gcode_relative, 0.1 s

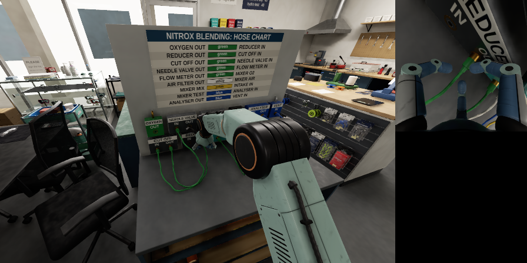R 686 -42 63, 49 -11 -87, 25 -93 26, 36, tips 0 -27 133, 22 13 133, -21 14 132. Base. Head -17 32. Camera 69 183 562, 81 -25 -53, -30 -95 0

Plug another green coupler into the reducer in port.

G91 G1 X-3.1 Y-0.2 Z2.3 A0.0 B0.0 C0.0 S37.0
M100 (index) -1.1 -1.6 -0.4
